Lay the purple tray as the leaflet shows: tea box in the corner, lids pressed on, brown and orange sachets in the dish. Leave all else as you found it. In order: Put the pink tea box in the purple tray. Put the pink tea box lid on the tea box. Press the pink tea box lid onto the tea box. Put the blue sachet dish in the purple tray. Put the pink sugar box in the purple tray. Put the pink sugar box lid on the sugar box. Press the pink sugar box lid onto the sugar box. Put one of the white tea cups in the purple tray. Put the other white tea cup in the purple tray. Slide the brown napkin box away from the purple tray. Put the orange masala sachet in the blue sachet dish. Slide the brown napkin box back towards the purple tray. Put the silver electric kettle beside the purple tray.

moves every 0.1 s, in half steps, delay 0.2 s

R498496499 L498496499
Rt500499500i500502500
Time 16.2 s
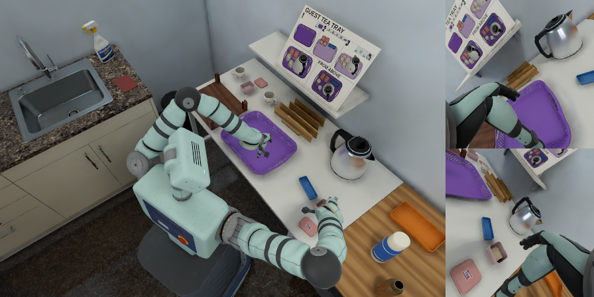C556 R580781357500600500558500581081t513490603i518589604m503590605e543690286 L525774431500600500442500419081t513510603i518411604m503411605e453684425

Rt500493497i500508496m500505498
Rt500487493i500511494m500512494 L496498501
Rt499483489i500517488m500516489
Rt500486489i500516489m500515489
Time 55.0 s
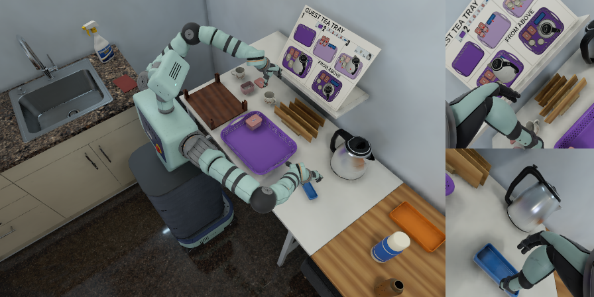C556 R579816407500600500595500532060t513503605i518576605m504576606e514735351 L539746508500600500417500444080t513507604i518414605m503415605e450684520

R498542501
R499546502499502498500
R496540501
R496526499
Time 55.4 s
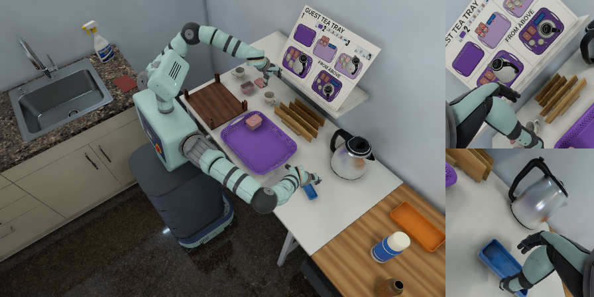C556 R579824408500600500595500532060t513503605i518576605m504576606e516739352 L539746508500600500417500444080t513507604i518414605m503415605e451684520

R498510499
hold
hold
R496496501
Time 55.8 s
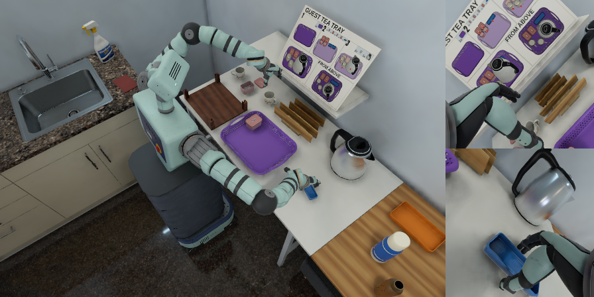C556 R579830407500600500595500531060t513503605i518576605m504576606e516744353 L539746508500600500417500444080t513507604i518414605m503415605e450684520

hold
Rt500505500i500494500m500494500
Rt500511500i500488500m500489500
Rt499511500i500488500m500488500
Rt499510500i500495500m500495500
Rt500498500i500498500m500498500
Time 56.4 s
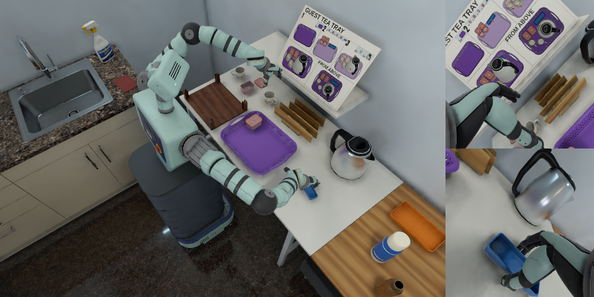C556 R578830408500600500595500531046t513510605i518568605m504568606e516744353 L539746508500600500417500444080t513507604i518414605m503415605e451684520

Rt500502499i499498499m500498499
Rt501507499i499495499m500497499
hold
R498486501t501509499i500495500m500497499
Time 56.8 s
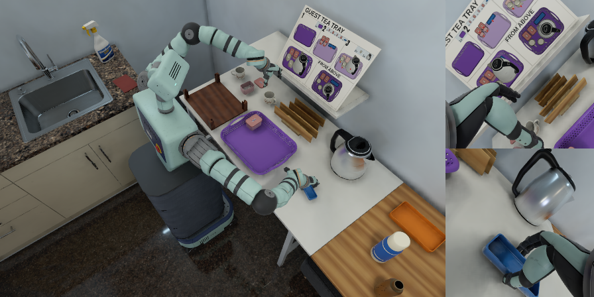C556 R578830408500600500595500531042t513511604i518565605m504565605e516744353 L539746508500600500417500444080t513507604i518414605m503415605e451684520

R498470501m500496499
R493450506502498499500
R490432516t500508499
R481424539500494500500
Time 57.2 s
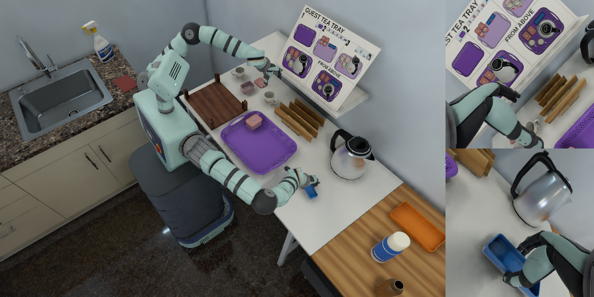C556 R578826408500600500595500531040t513512604i518565605m504565605e516743353 L539746508500600500417500444080t513507604i518414605m503415605e451684520

R468426572498490501500
R456438597500486500500
R450454611500484500500
R448472618500484500500
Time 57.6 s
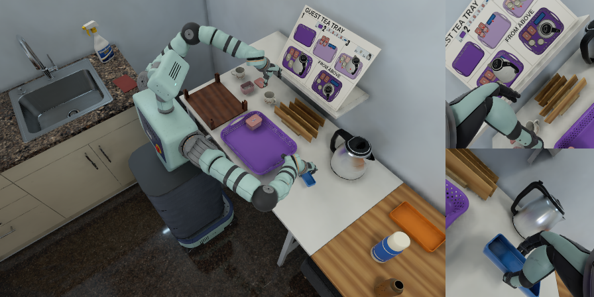C556 R574811419501600500593500537040t513512604i518565605m504565605e516735353 L539746508500600500417500444080t513507604i518414605m503415605e450684520

R447486621500484500500
R445498621500484500500e543558573
R445510621502484499500e540560584
R449520616502484499500e533560588
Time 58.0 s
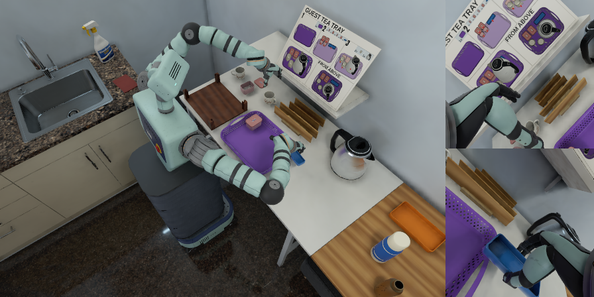C556 R562806445500600500588500548040t513512604i518565605m504565605e523743362 L539746508500600500417500444080t513507604i518414605m503415605e451684520

R453528606500486500500e524558587
R461528585500490500500
R473520554502492499500
R484510530
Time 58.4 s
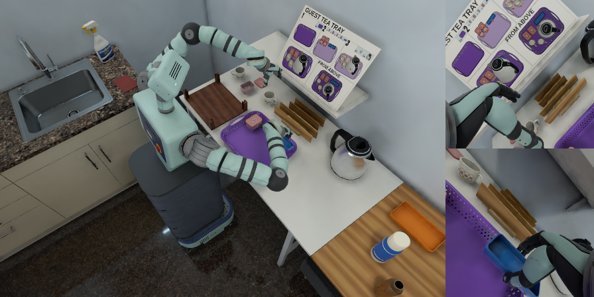C556 R552812470500600500582500557040t513512604i518565605m504565605e531756380 L539746508500600500417500444080t513507604i518414605m503415605e451684520

hold
hold
hold
hold
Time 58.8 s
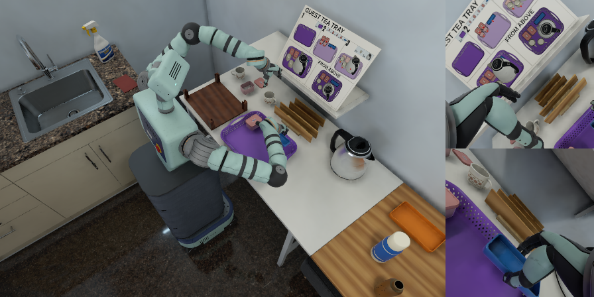C556 R550815476501600500581499559040t513512604i518565605m504565605e531761387 L539746508500600500417500444080t513507604i518414605m503415605e450684520

hold
R496508499
R494520500
R494534500
R496546499
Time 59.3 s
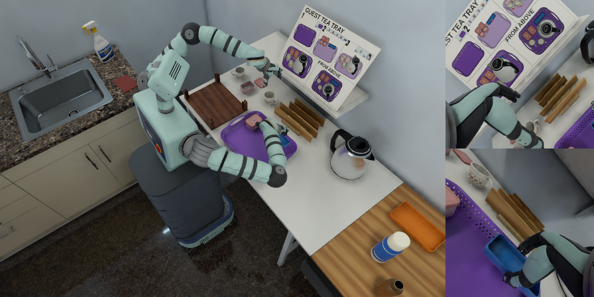C556 R550817476501600500581499559040t513512604i518565605m504565605e531762387 L539746508500600500417500444080t513507604i518414605m503415605e450684520

R498542499
R496530499
R496520501
R496514501t499508499
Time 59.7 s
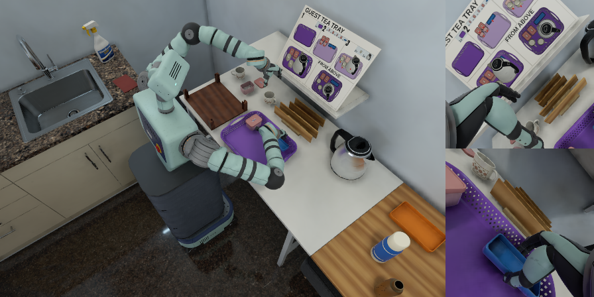C556 R549826475500600500581499559040t513512604i518565605m504565605e529767388 L539746508500600500417500444080t513507604i518414605m503415605e451684520

R498506499
R498500499
hold
hold
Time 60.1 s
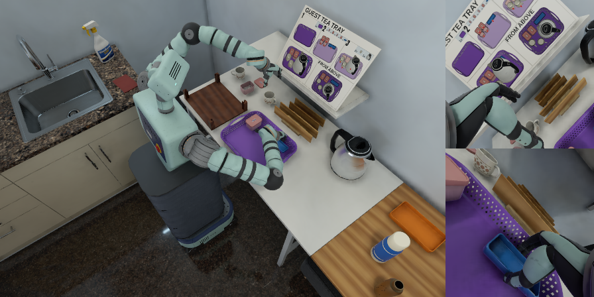C556 R549829475501600501581499559040t513512604i518565605m504565605e528769388 L539746508500600500417500444080t513507604i518414605m503415605e451684520

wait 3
Rt500507500m500497500 Lt500501500i500499500m500498500
Rt500503500i500498500m500499500 Lt500506498i500494497m500493498
Rt500499500i500501500m500501500 Lt500508496i500492496m500491497
Lt500507497i500492496
Rt500498500i500502500m500502500 Li500494497
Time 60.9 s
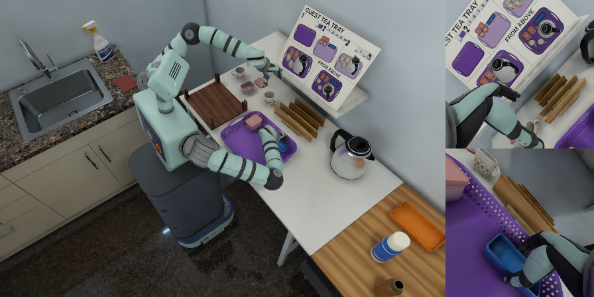C556 R549829475501600501581499559041t512511604i518565605m504565605e528769388 L539746508500600500417500444081t513510603i518413605m503410604e451684520

Rt500498500i500503500m500503500 Lt501502499
Rt500498500
Rt500499500i500502500
hold
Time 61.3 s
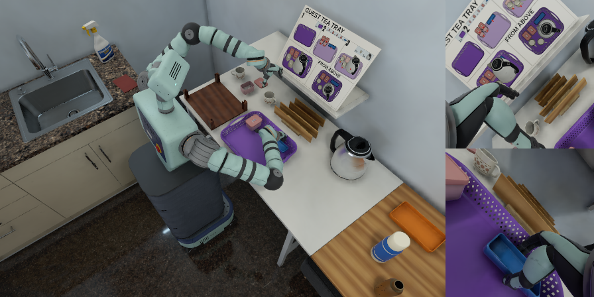C556 R549829475501600500581499559046t512509604i518567605m504568605e528769388 L539746508500600500417500444081t513515601i517409604m503405603e451684520

Rt500501500
Lt499500500
R498482501
R498462501
R501438496
R507416488e517446487
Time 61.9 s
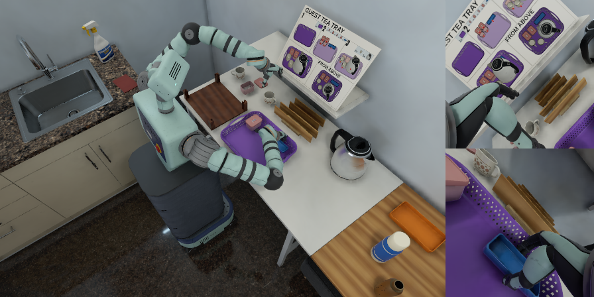C556 R549828475501600501581499559047t512509604i518569605m504569605e529769388 L539746508500600500417500444081t513515600i517409603m503405602e451684520

R524420463
R543440435
R554454417
R559460411
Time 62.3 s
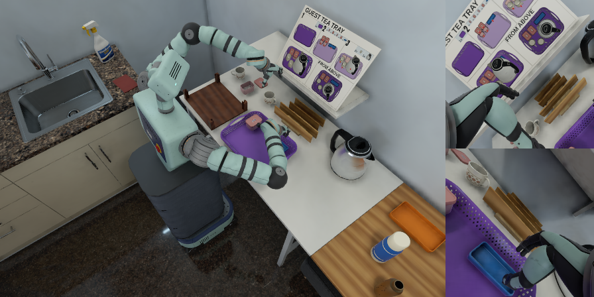C556 R552813471501600501581499559047t512509604i518569605m504569605e531758383 L539746508500600500417500444081t513515600i517409603m503405602e451684520

R549468429
R530478453498502501500
R513488479
R503494495
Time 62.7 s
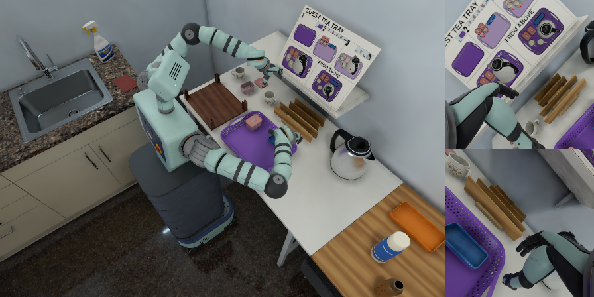C556 R564805454501600501581499559047t512509604i518569605m504569605e527746369 L539746508500600500417500444081t513515600i517409603m503405602e450684520

hold
hold
hold
hold
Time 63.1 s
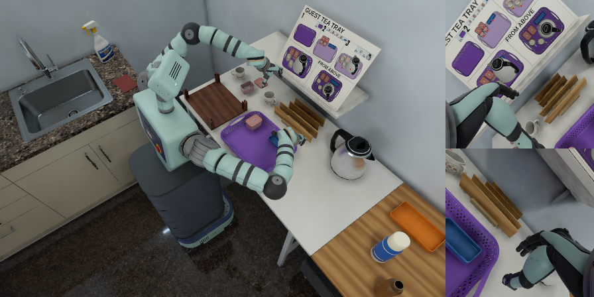C556 R566804451500600500581500558047t512509604i518569605m504569605e527745367 L539746509500600500417500444081t513515600i517409603m503405602e450684520

hold
L496500499498498499500
L496508495489496499500
L494520487475492499500
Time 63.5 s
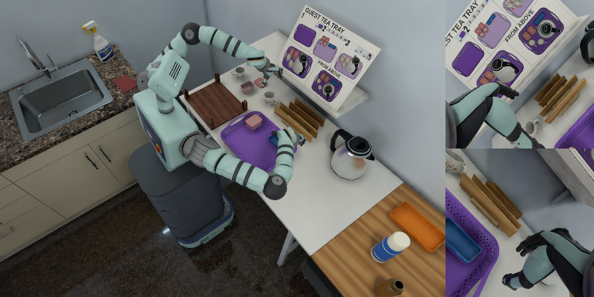C556 R566804451500600500581500558047t512509604i518569605m504569605e526745367 L539746508500600500418500443081t513515600i517408603m503405602e450684520

L491532478460484498500e504518528
L491540469444476496500e504522534
L489540464430468498500e502532549
L487538458416458500500e500540561
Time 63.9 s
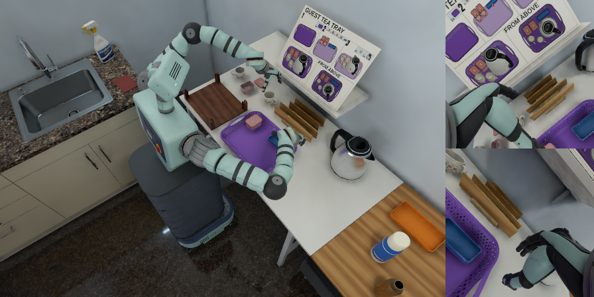C556 R566804451500600500581500558047t512509604i518569605m504569605e527745367 L539752503503597477423487437081t513515600i517408603m503405602e451686524

L487530456405448504500e497548568
L488518462395438511500e493558573
L490506474382426519500e484564578
L492496494375416527500
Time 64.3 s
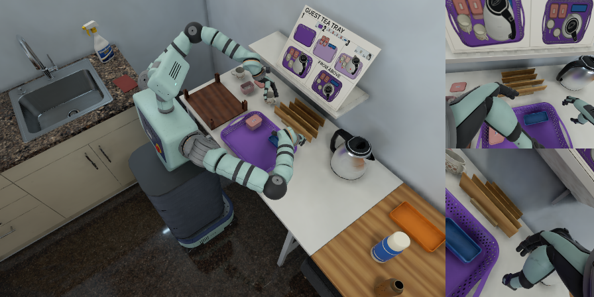C556 R566804451500600500581500558047t512509604i518569605m504569605e526744367 L537759492520564426447443437081t513515600i517408603m503405602e450694536

L493490519369410535500
L494492548365406543500
L489500574361402550500
L481516598359400557500
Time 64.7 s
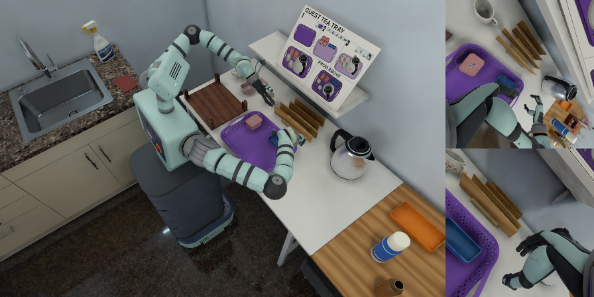C556 R566804451500600500581500558047t512509604i518569605m504569605e526745367 L538757493568496427492400499081t513515600i517408603m503405602e445708553

L468534614357402558500i500497498
L451554621359402557500i500498498e423580555
L434570620364402554500e419566543
L416580609371402549500i501497498e417560536
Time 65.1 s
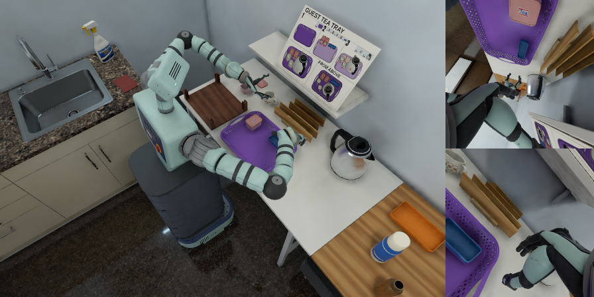C556 R566804451500600500581500558047t512509604i518569605m504569605e526745367 L535763518600498508492451587081t513515600i517407603m503405602e432725568

L402588597380404547500e416552527
L391588581389406542500e418542519
L386582564402408536500i500496498e421528514
L381576548416412532500e427524507
